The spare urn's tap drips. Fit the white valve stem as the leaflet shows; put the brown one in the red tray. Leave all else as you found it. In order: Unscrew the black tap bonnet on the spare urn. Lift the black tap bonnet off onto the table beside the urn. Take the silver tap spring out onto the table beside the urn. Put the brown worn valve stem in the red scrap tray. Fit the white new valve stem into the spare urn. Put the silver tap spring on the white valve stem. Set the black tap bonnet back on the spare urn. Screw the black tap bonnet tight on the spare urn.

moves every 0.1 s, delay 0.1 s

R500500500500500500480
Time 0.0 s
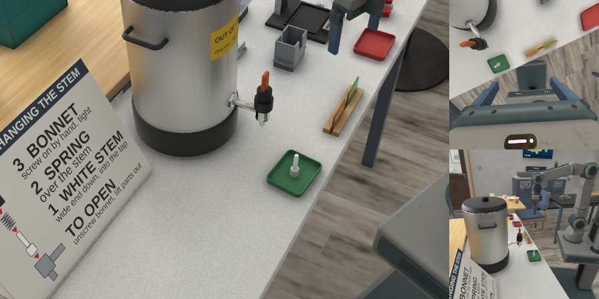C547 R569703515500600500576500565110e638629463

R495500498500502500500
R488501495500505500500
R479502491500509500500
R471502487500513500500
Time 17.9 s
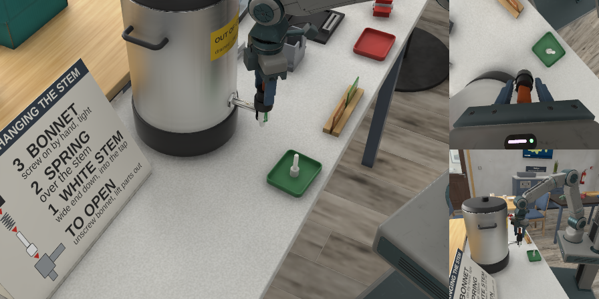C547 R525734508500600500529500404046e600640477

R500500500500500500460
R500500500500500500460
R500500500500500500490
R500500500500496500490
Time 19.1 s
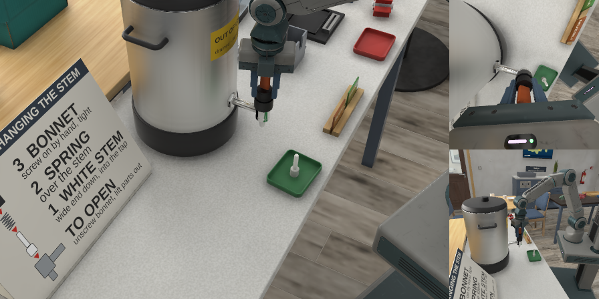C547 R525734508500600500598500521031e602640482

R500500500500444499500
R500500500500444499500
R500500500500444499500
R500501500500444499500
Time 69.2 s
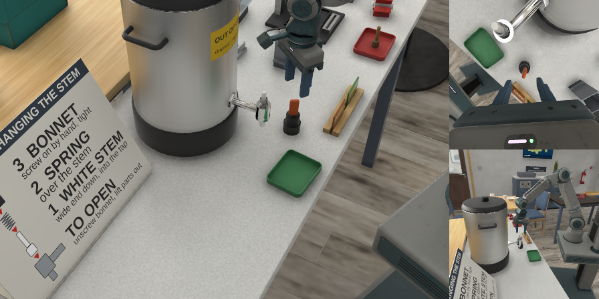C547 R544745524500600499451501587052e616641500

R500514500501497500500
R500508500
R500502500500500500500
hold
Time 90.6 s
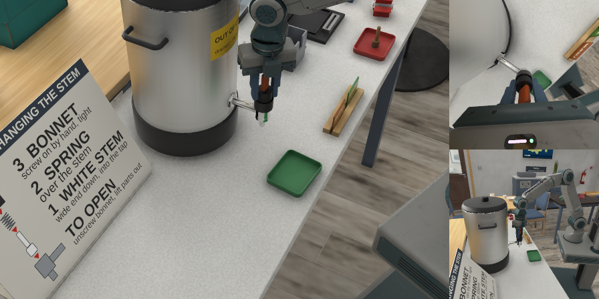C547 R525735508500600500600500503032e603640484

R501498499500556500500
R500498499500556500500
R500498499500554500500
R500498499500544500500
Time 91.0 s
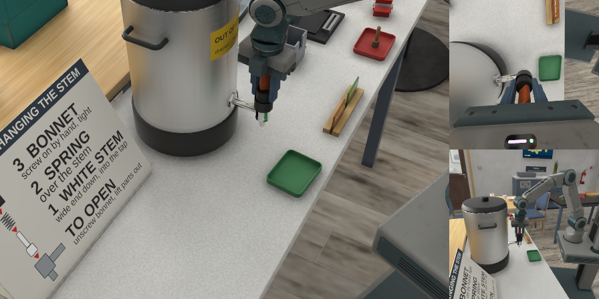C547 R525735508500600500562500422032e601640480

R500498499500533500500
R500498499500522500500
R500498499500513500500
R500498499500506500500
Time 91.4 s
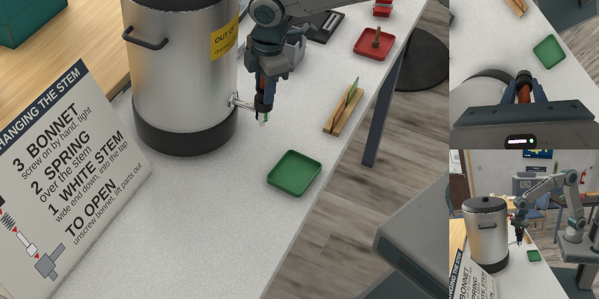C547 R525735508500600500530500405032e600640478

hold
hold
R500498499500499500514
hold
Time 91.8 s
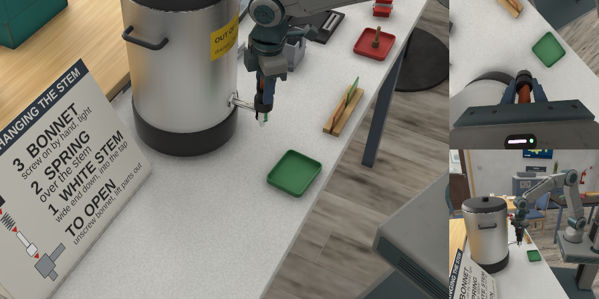C547 R525735508500600500528500404037e600640478

hold
hold
R500501501500496500500
R500500500500477500500
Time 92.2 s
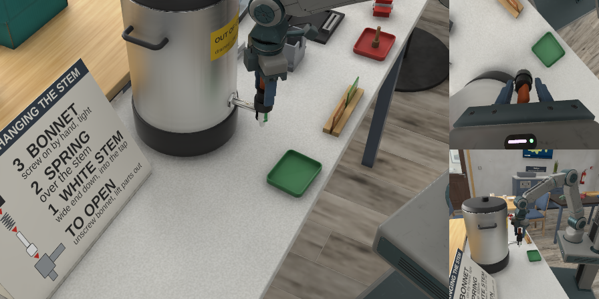C547 R525734508500600500531500405046e600640478

R500500500500456500500
R501500501500447500500
R500500501500445500500
R500500500500444499500
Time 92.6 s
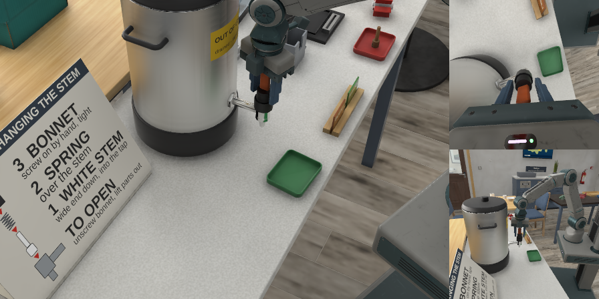C547 R525734508500600500581500441046e602640481

R500500500500444499500
R500500500500444500500e505501512
R500500500500445500500
R501500500500445500500
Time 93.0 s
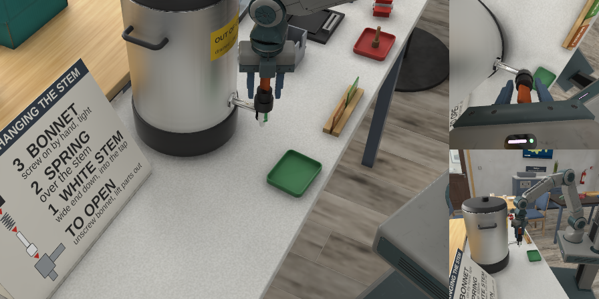C547 R525734508500600500598500521046e603640486

R500500500500444499500
R500500500500444499500
R500500500499445499500
R501500500499445500500
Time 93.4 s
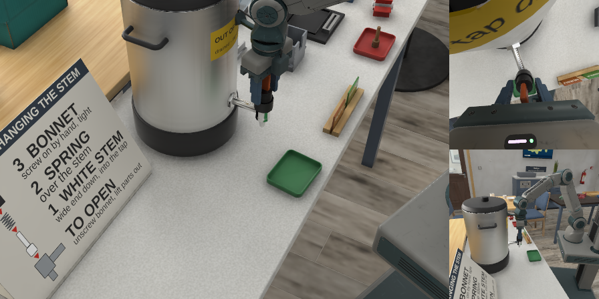C547 R525734508500600500550500587046e605641490

R500500501500444500500
R500500500500444500500
R500500500500445500500e504504515
R500500500500445500500
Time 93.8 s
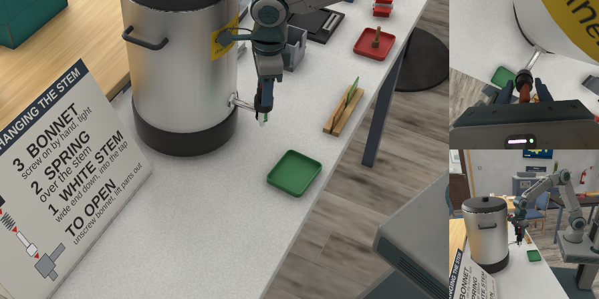C547 R525734508500600500469500595046e606642495

R500500500500444500500
R500501500500444499500
R501500500500445499500
R500500500500445500500
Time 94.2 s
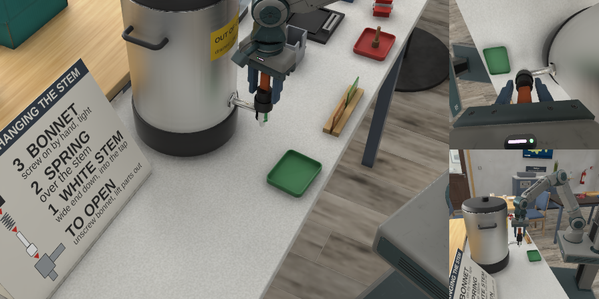C547 R525734508500600500405500532046e608645501

R500500500500445500500e504508519
R500501500500451500500
R500500501500461500500
R500500500500477500500
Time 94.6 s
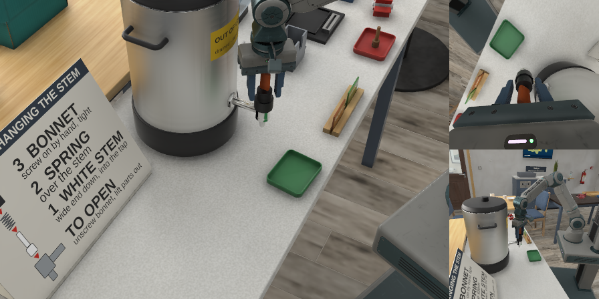C547 R525734508500600500406500467046e609648508

hold
hold
R500500500500501500460
R500500500500500500460
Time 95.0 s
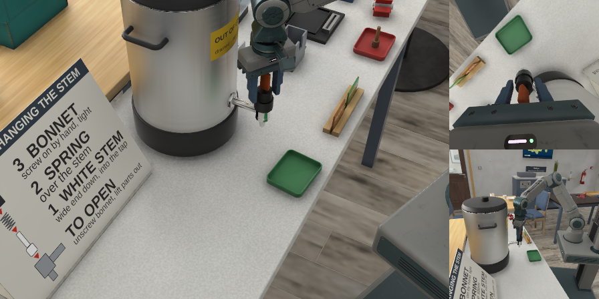C547 R525734508500600500411500455045e609648509

R500499500500500500468
hold
R500500500500504500500
R500500500500523500500
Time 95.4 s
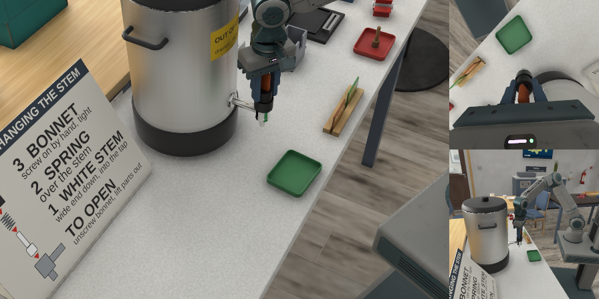C547 R525734508500600500410500457031e609648509

R500500500500544500500
R500499500500554500500
R500499500500556500500
R500499500500556501500
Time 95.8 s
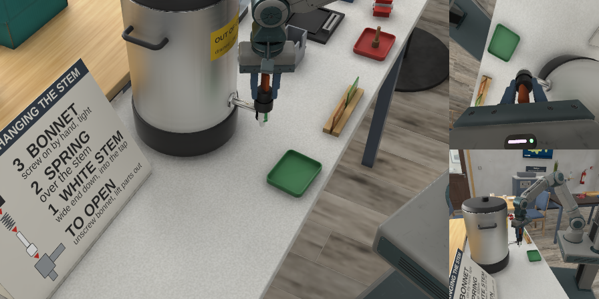C547 R525734508500600500402500518031e608645502

R500499500500555501500
R500499500501555501500
R500499500501556500500
R501499500501556500500
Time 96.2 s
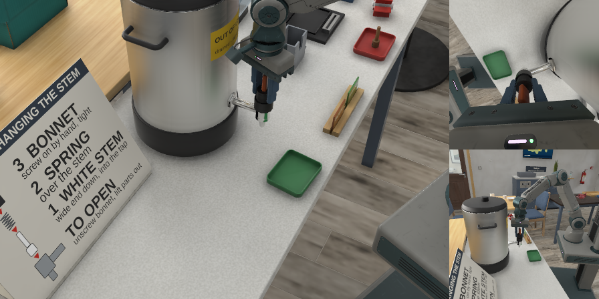C547 R525735508500600499457501590031e606643495

R501499500501556500500
R501499500501555500500
R501499500501555500500
R501499500501556500500e498498491
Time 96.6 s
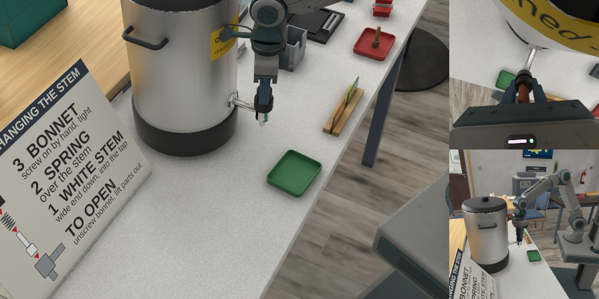C547 R525735508500600499538501593031e604641490

R501499500501556500500
R501499500501556500500
R501498500501555500500
R501498500501555500500
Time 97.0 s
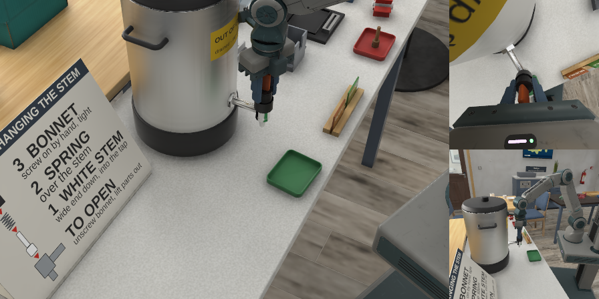C547 R525735508500600499590501543031e603640486

R501498499501556499500
R501498499501556499500
R501498499501556499500
R500498499500555500500
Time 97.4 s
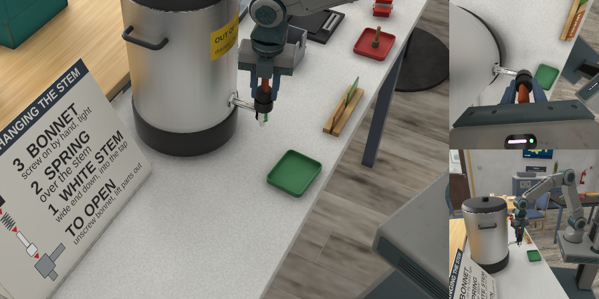C547 R525735508500600500588500453031e602640481

R500498499500553500500
R500498499500545500500
R500498499500535500500
R501498500500524500500
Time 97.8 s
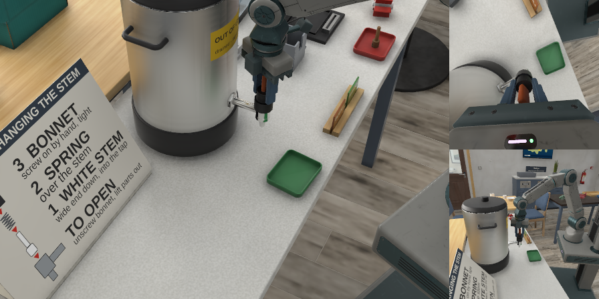C547 R525735508500600500542500409033e600640479

R502498500500515500500
R501498500500508500500
hold
hold
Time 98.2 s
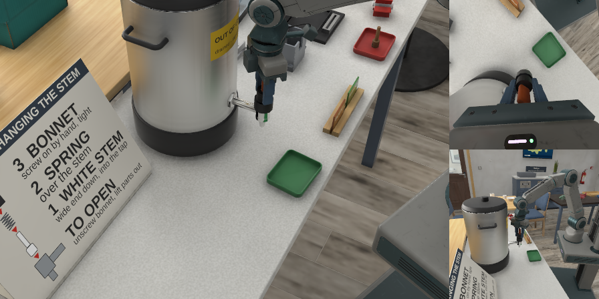C547 R525735508500600500530500404032e600640478

R501498500500501500524
hold
hold
R500500500
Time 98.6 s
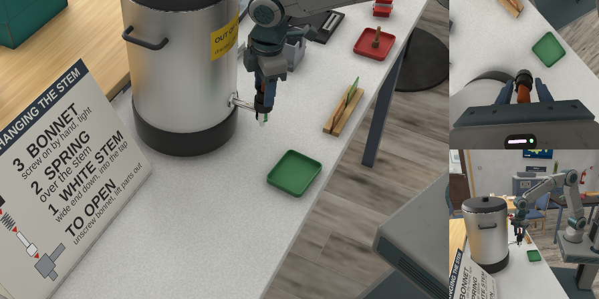C547 R525734508500600500529500404056e600640478

R500499500500499500500
R500490500500496500500
R500478500500492500500
R501466500500487500500
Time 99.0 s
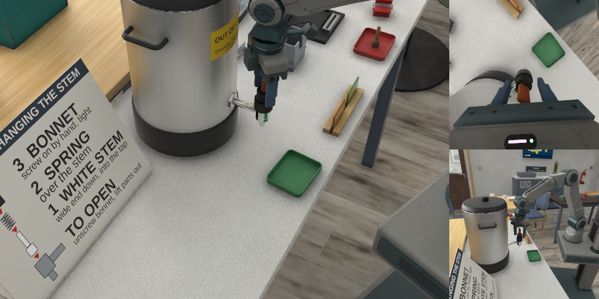C547 R525731508500600500533500405056e602639477

R501459499500484500500
R505458497500483499500
R511462494500482499524
R521471490500481500500
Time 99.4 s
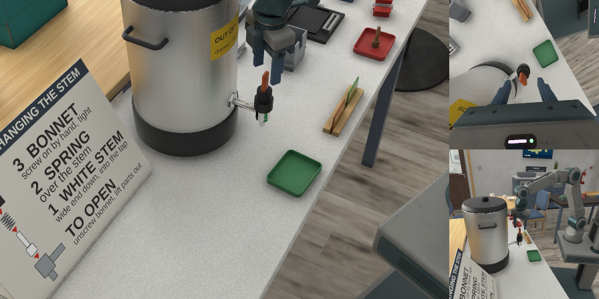C547 R528712507500600500557500418068e608636475

R529480485500482500500
R533486482500483500500
R531488483500484499500
R525491486500487499500
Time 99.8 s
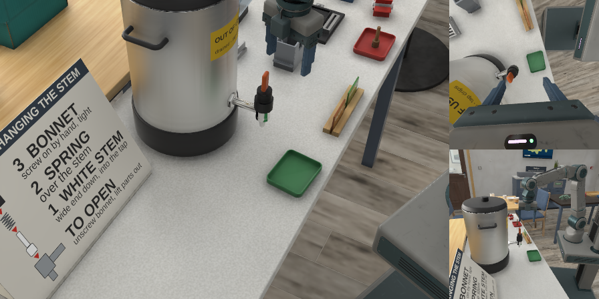C547 R539706500499600501575501434080e622631469

R517494491499491500500
R508497496499496500500
R503499499
hold
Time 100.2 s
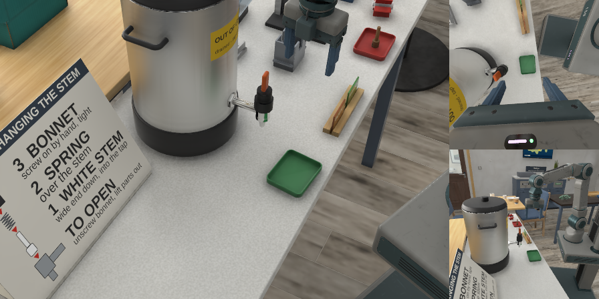C547 R545704497500600500582500442080e627630467

hold
hold
hold
hold
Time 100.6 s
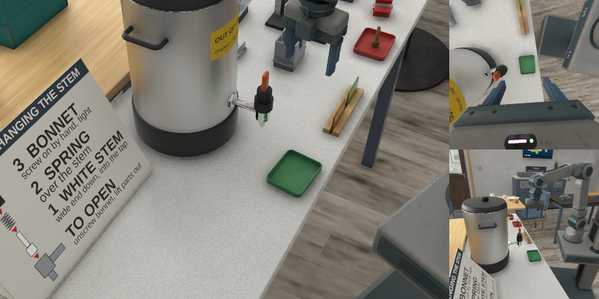C547 R545704497500600500582500442080e627630467

hold
hold
hold
hold
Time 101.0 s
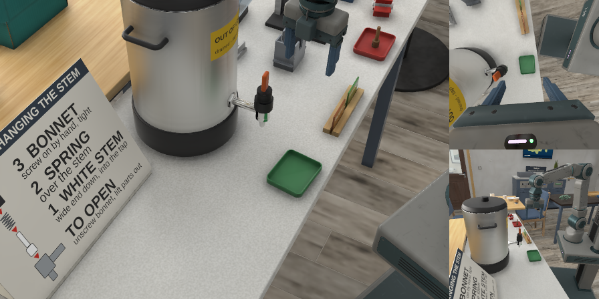C547 R545704497500600500582500442080e627630467

done
